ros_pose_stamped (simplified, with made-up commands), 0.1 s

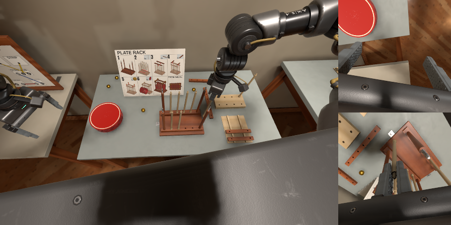R 434 -275 1063, 0 0 -100, -78 62 0, 9. L 402 380 1133, 0 0 -100, -87 50 0, 110. Base. Head -11 61. Camera 114 -12 1573, 47 -9 -88, -18 -98 0
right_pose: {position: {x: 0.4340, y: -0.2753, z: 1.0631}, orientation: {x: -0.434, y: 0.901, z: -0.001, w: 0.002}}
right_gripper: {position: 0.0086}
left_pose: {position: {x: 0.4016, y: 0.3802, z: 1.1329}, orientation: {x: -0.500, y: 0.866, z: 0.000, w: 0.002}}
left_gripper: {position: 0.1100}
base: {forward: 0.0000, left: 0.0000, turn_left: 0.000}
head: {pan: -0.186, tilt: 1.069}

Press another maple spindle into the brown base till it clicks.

right_pose: {position: {x: 0.4179, y: -0.2199, z: 1.0631}, orientation: {x: -0.435, y: 0.901, z: 0.001, w: 0.001}}
right_gripper: {position: 0.0000}
left_pose: {position: {x: 0.4017, y: 0.3805, z: 1.1327}, orientation: {x: -0.501, y: 0.866, z: 0.000, w: 0.001}}
base: {forward: 0.0001, left: 0.0000, turn_left: 0.000}
